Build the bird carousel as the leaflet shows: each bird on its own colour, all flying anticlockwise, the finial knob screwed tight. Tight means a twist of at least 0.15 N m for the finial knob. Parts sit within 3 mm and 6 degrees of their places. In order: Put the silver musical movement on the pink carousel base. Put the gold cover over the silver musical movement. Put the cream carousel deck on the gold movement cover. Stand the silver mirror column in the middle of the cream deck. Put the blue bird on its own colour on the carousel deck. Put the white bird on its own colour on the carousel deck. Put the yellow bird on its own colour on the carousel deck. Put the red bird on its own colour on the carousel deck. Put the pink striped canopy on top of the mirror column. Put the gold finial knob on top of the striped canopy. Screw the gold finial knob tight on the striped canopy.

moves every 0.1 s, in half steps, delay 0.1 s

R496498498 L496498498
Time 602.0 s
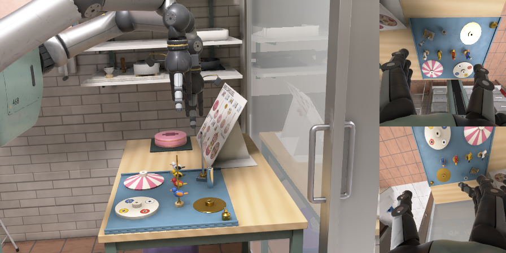C516 R487562543500600500504500600126t500425645i523574647m500574647r477574647e436488488 L496584576499600500495500400126t500576645i523426647m500426647r477426647e441502622

Li500498499r500498499
Li500490495r500490495
Li500486493r500486493
Li500480489r500480489
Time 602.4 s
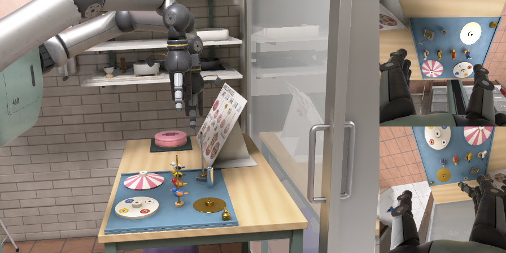C516 R487562543500600500504500600126t500425645i523574647m500574647r477574647e436488489 L496584576499600500495500400126t500576645i523418643m500426647r477418643e440502622

Li500485491r500485491
Li500487491r500487491
Li500491493r500491493
hold
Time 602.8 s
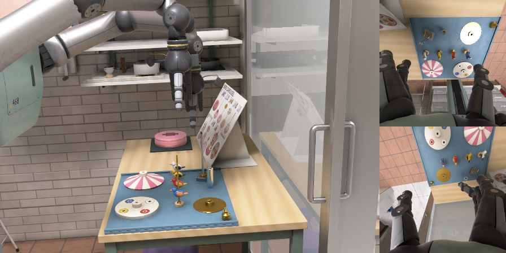C516 R487562543500600500504500600126t500425645i523574647m500574647r477574647e436488489 L496584576499600500495500400126t500576645i523400632m500426647r477400632e441502622

hold
R494500487 Lt500496500m500504500
R488498472e502486467 Lt500493500m500508500
R481498450e497470442 Lt500490500m500510500
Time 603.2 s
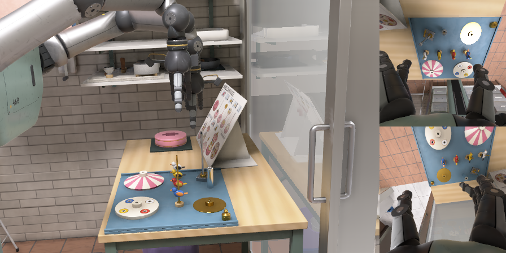C516 R486562541500600500504500600126t500425645i523574647m500574647r477574647e436487485 L496585576499600500495500400124t500572645i523398630m500430647r477398630e441502622

R473498429e492462418 L498498497t500489500m500510500
R465498410e483458405 Lt500491500m500510500
R461498396e475456396 Lt500492500m500511500
R458500388e474470392 Lt500494500m500511500
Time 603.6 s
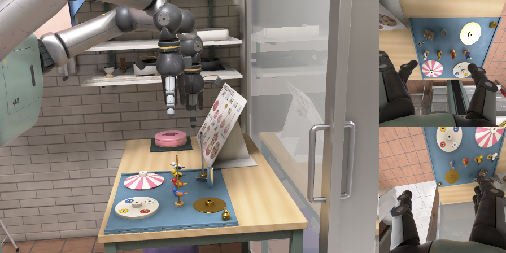C516 R480562522500600500504500600126t500425645i523574647m500574647r477574647e432477464 L496585576499600500495500400100t500561646i523398630m500443647r477398630e441502622

R458500388e477486392 Lt500494500m500511500
R459500387e473494393 Lt500494499m500511500
R460498389e467498399 Lt500493499m500511500
R462498395e464502408 Lt500492499m500511500
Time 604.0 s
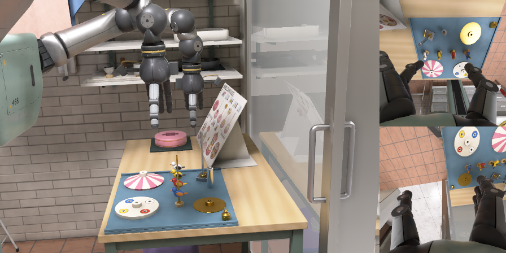C516 R472562498500600500504500600126t500425645i523574647m500574647r477574647e425475439 L497585576499600500495500400080t500554645i523398630m500456647r477398630e441502622

R466498412e465502427 Lt500491500m500512500
R473500432 Lt500491500m500512500
R482498452 Lt500491500m500512500
R488498472 Lt500491500m500512500
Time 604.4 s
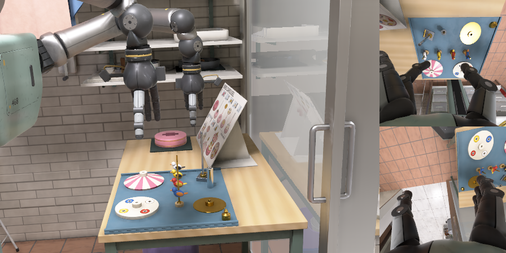C516 R466562482500600500504500600126t500425645i523574647m500574647r477574647e418475425 L496584576499600500495500400054t500544645i523398630m500472647r477398630e441502622

Lt500491500m500506500
Lt500490500m500506500
Lt500489500
Lt500488500
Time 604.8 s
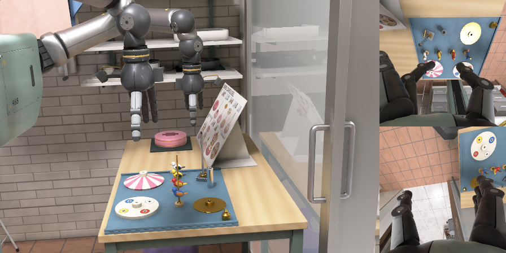C516 R466562481500600500504500600126t500425645i523574647m500574647r477574647e417475424 L497585576499600500495500400039t500534645i523398630m500478647r477398630e441502622

hold
Lt500492498i500501501m500514495r500501501
R496498498 L494496499t500498500i500500499m500500499r500500499
Lt500497500m500497500
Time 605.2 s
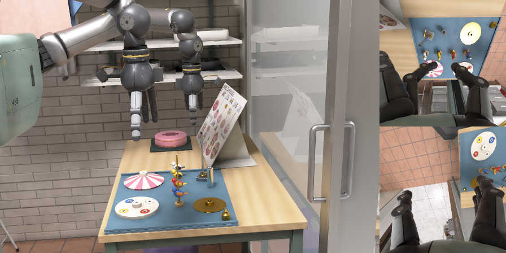C516 R465562481500600500504500600126t500425645i523574647m500574647r477574647e417475424 L496584576499600500495500400021t500525644i523398630m500486644r477398630e440502622

Lt500497500m500493502
Lt500497500
R497498499 Li500498498r500498498
L497496499
R497488499e501490502 L497488499i500498498r500498498e504490495
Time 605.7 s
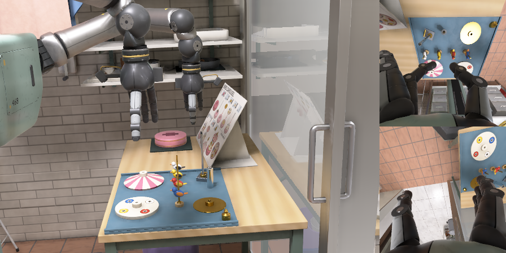C516 R465562481500600500504500600126t500425645i523574647m500574647r477574647e417475424 L496584576499600500495500400026t500523645i523402633m500479646r477402633e440502622

R497474499e501476502 L497474499e504476495
R496460501e502464503 L496460498i500498498r500498498e504464495
R496450501e502458503 L496448498e503458493
R497446499e501456504 L497446499r500496497e503454493
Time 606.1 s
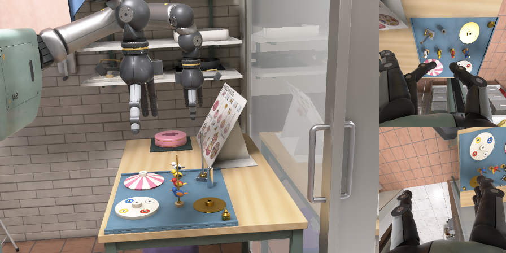C516 R465556481500600500504500600126t500425645i523574647m500574647r477574647e417468424 L496578576499600500495500400025t500523645i523404635m500479646r477404635e440495622

R497454499e502460503 L497454499i500496496e503458493
R497462499e504464502 L497462499i500495496e504464495
R497464499e504464502 L497462499r500496496e504464495
R497462499e504462502 L497462499r500496496e504464495
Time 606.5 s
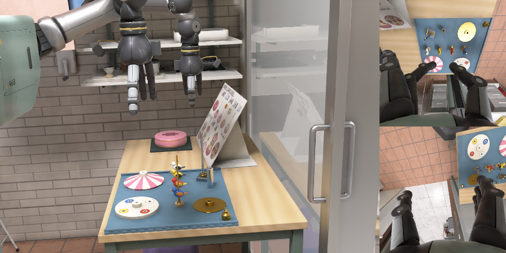C516 R465546481500600500504500600126t500425645i523574647m500574647r477574647e417459424 L496568576499600500495500400025t500523645i523403635m500479646r477401632e440485622

R497460499e504462502 L497460499i500496496e504464495
R497464499e506464501 L497464499i500496497r500497498e504464495
R497476499e507470500 L497474499e505470497
Lr500496496
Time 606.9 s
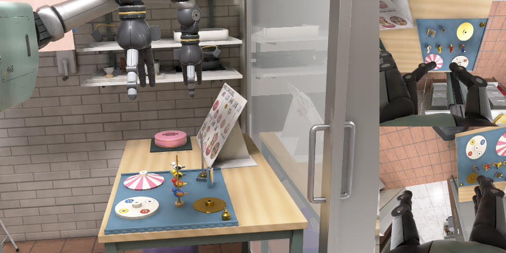C516 R465538481500600500504500600126t500425645i523574647m500574647r477574647e417451424 L496560576499600500495500400025t500523645i523400631m500479646r477400632e440478622

Lr500498498
hold
hold
hold
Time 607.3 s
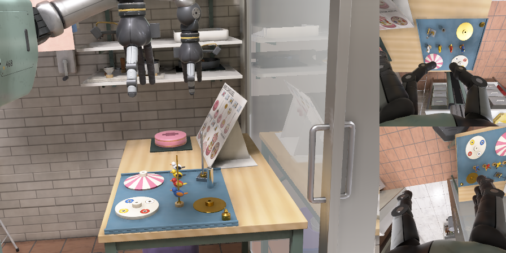C516 R465538481500600500504500600126t500425645i523574647m500574647r477574647e417451424 L496560576499600500495500400025t500523645i523397629m500479646r477398629e440477622

L496492501
L498492504502496499500e500488493
R497498499 L502508511502488499500e500486490
L505528518503480501500e502494492
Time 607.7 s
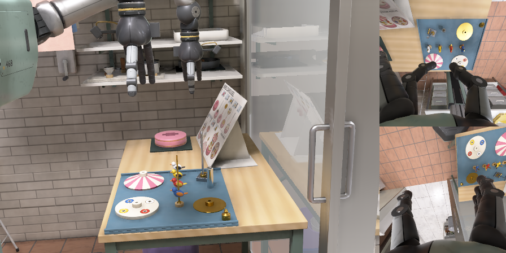C516 R465538481500600500504500600126t500425645i523574647m500574647r477574647e417450424 L496560577500600501499501400025t500523645i523397629m500479646r477398629e440475622

L509552530504470499500e506502491
L513572540504462499500e512514492
R497498499 L513588547507456500500e517534493
L514592549507454500500e523554494
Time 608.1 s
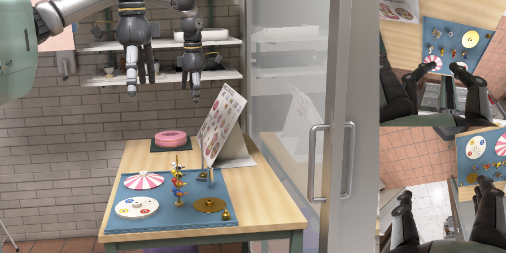C516 R465538481500600500504500600126t500425645i523574647m500574647r477574647e417450424 L499572584498600504522504403025t500523645i523397629m500479646r477398629e442479621

L512580538504462499500
L506566527503474501500
L502548513503486501500
L498532504502496499500
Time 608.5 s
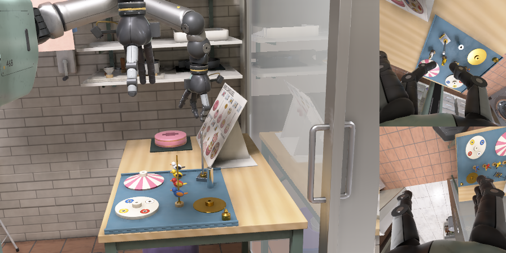C516 R465538481500600500504500600126t500425645i523574647m500574647r477574647e417450424 L502590592496600507546508411025t500523645i523397629m500479646r477398629e445488620

L497516499
hold
hold
hold
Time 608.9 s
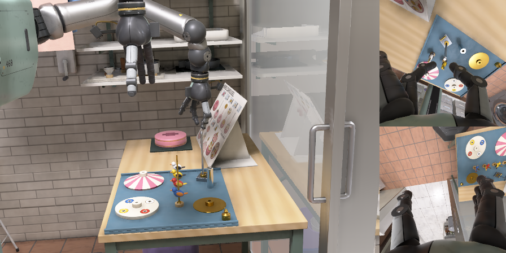C516 R465538481500600500504500600126t500425645i523574647m500574647r477574647e417450424 L502593592496600507546508412025t500523645i523397629m500479646r477398629e445490621

L499512498
L501530497
L502554499500502500500
L502572499
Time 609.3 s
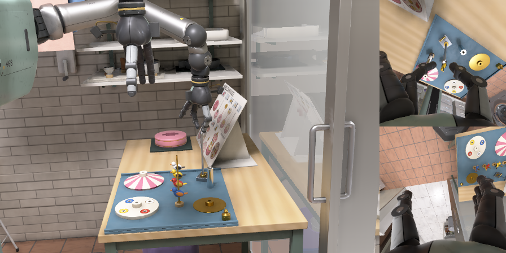C516 R465538481500600500504500600126t500425645i523574647m500574647r477574647e417450424 L502600591496600507546508411025t500523645i523397629m500479646r477398629e447494619

L497580499
L497576499
L497560499
L497538499
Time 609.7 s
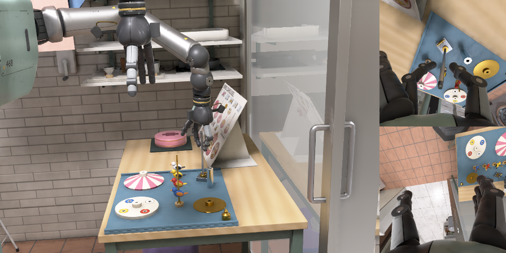C516 R465538481500600500504500600126t500425645i523574647m500574647r477574647e417450424 L502617591496600507545508411025t500523645i523397629m500479646r477398629e449504616

L497516499
L497504499
L497498499
hold
Lt500499500m500501500
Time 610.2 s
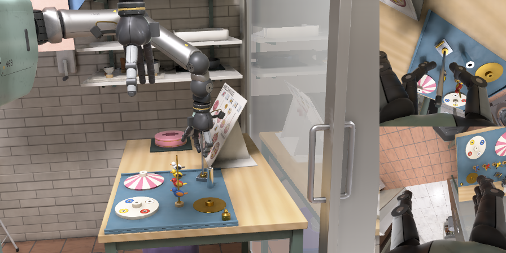C516 R465538481500600500504500600126t500425645i523574647m500574647r477574647e417450424 L502619591496600507545508411025t500522645i523397629m500479646r477398629e449505616

Lt500496500m500504500
L499496498e503512498
Lt500496500m500505500e503512498
Lt500496500m500505500
Lt500496500m500505500
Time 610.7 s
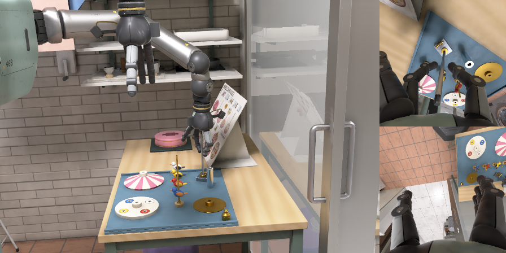C516 R465538481500600500504500600126t500425645i523574647m500574647r477574647e417450424 L502618591496600507545508411017t500519645i523397629m500484646r477398629e449506616

L497496499t500496500m500505500
Lt500496500m500505500
Lt500496500m500505500
Lt500496500m500505500
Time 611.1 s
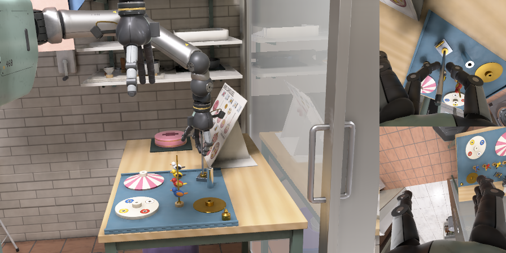C516 R465538481500600500504500600126t500425645i523574647m500574647r477574647e417450424 L502618591497600507545508411007t500514645i523397629m500489647r477398629e449506617

Lt500496500m500499500
Lt500495498i500501501m500509496r500501501
Lt500489495i500506505m500520490r500506505
Lt500483491m500529483
Li500506505r500506505
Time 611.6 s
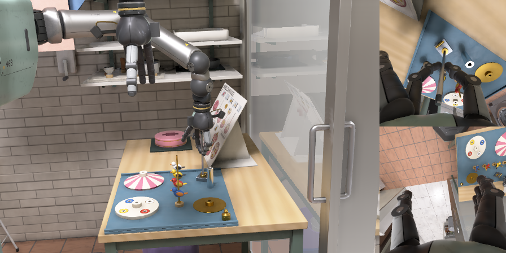C516 R465538481500600500504500600126t500425645i523574647m500574647r477574647e417450424 L502618591496600507545508411002t500512644i523401633m500492646r477402633e449506617

Lt500483491i500506505r500506505
Lt500488494i500506505m500521489r500507505
L497494499t500493497i500507505m500513494r500507505
L497486499i500506504r500507504
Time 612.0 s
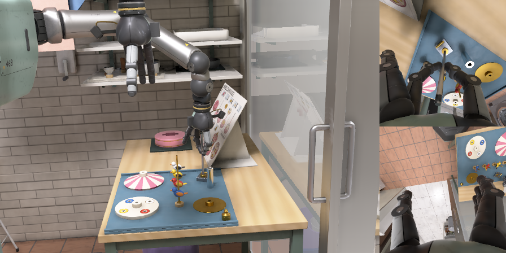C516 R465538481500600500504500600126t500425645i523574647m500574647r477574647e417450424 L502618591496600507545508411002t500512644i523408638m500492646r477409638e449506617

L497476499m500513495r500507504
L496464498i500504502r500506504
L496456498i500504502m500513494r500506503
L497452499t500490496i500504502m500516492r500504502
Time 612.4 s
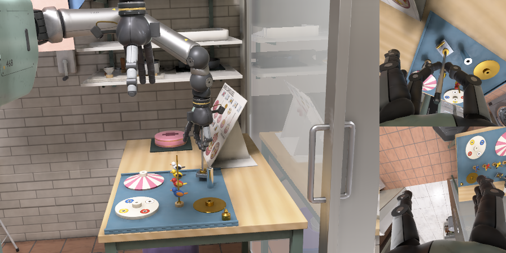C516 R465538481500600500504500600126t500425645i523574647m500574647r477574647e417450424 L502612591497600507545507411003t500512644i523414642m500492647r477416643e448502618

L495456506t500488495i500504502m500519490r500501500
L492460517500498500500t500487494i500504502m500521489r500502501
L488468528500496500500t500485493i500504502m500524487r500503501
L485472542500494500500t500483492i500503501m500526485
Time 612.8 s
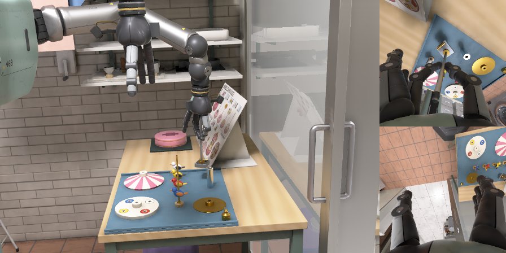C516 R465538481500600500504500600126t500425645i523574647m500574647r477574647e417450424 L501604595497600507547508412002t500512644i523418644m500492646r477420644e445497623

L481476557500494500500t500482491i500503501m500527484
L475480570501494502500i500503501r500501500
L470486584501492502500
L468490595500490500500
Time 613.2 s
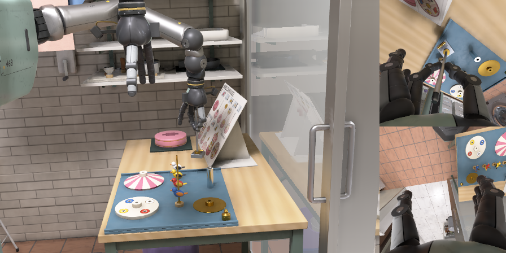C516 R465538481500600500504500600126t500425645i523574647m500574647r477574647e417450424 L497600610496600507551508414001t500511644i523422645m500492646r477422645e439495633

L466496603500488500500
L464498610500488500500
L462498615500488500500
L461500616500488500500
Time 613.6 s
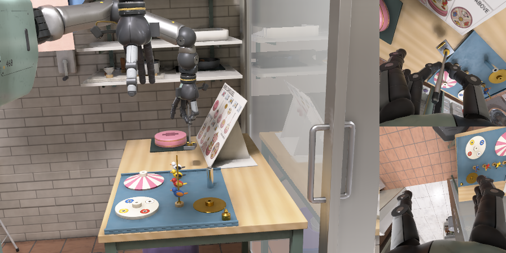C516 R465538481500600500504500600126t500425645i523574647m500574647r477574647e417450424 L490600634495600506559508419001t500511644i523422645m500492646r477422645e427496646

L461500616500488500500
L461498614502488499500
L462498615503486501500
L461498616501486502500
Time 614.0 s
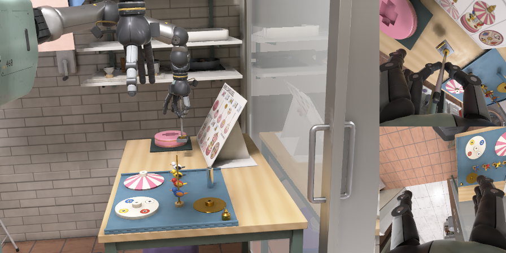C516 R465538481500600500504500600126t500425645i523574647m500574647r477574647e417450424 L481600663494600506567508426001t500511644i523422645m500492646r477422645e418498654

L461500614500488500500
L463500605502490499500
L467498597502490499500e495522506
L470498588502490499500
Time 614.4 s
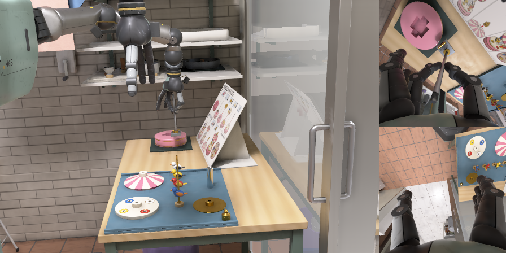C516 R465538481500600500504500600126t500425645i523574647m500574647r477574647e417451424 L475601684495600505572507431001t500511644i523422645m500492646r477422645e413502657

L473500574503492501500
L479498561503494501500
L482500551500494500500
L485500542500494500500
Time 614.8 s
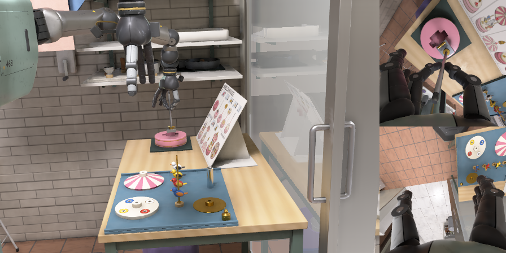C516 R465538481500600500504500600126t500425645i523574647m500574647r477574647e417451424 L470602700494600504576508436001t500511644i523422645m500492646r477422645e416505655

L487502531502496499500
L491504516
L493506507
L494508499
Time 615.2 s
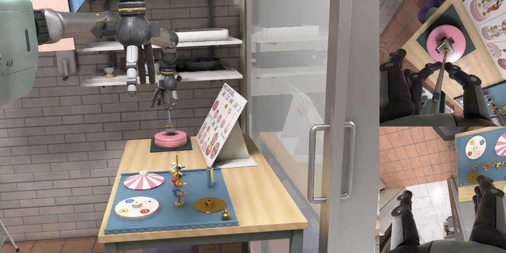C516 R465538481500600500504500600126t500425645i523574647m500574647r477574647e417451424 L469604704494600505577508437001t500511644i523422645m500492646r477422645e419508653

L496508498
L498502497
hold
hold
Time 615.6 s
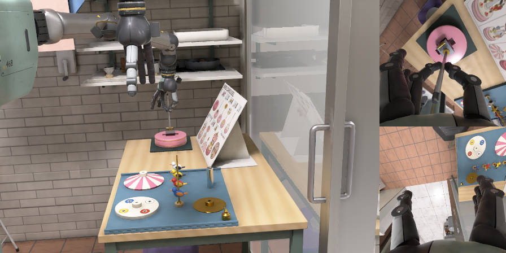C516 R465538481500600500504500600126t500425645i523574647m500574647r477574647e417451424 L469605704494600505577508437001t500511644i523422645m500492646r477422645e419509653

hold
hold
hold
L495494493
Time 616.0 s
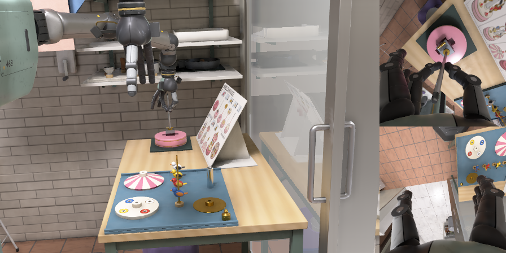C516 R465538481500600500504500600126t500425645i523574647m500574647r477574647e417451424 L469605704494600505577508437001t500511644i523422645m500492646r477422645e419509653

hold
hold
hold
L498498497501500502500
